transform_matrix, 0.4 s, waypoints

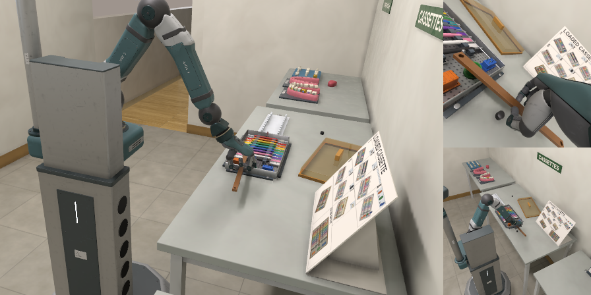R 110 -480 52, 1 -4 -100, 7 -100 4, 5, tips 18 32 107, 19 60 108, 7 44 68. Base. Camera -1033 -671 656, 89 21 -41, 26 -96 7
matrix: 0.998 0.065 0.010 0.110 0.066 -0.997 -0.035 -0.480 0.007 0.036 -0.999 0.052; gripper: 0.005; thumb: 0.018 0.032 0.107; index: 0.019 0.060 0.108; middle: 0.007 0.044 0.068
base: 0.000 0.000 0.000

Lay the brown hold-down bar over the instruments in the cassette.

matrix: 0.998 0.067 0.010 0.110 0.067 -0.997 -0.035 -0.480 0.008 0.036 -0.999 0.052; gripper: 0.001; thumb: 0.018 0.035 0.106; index: 0.019 0.057 0.107
base: 0.118 -0.001 -0.025
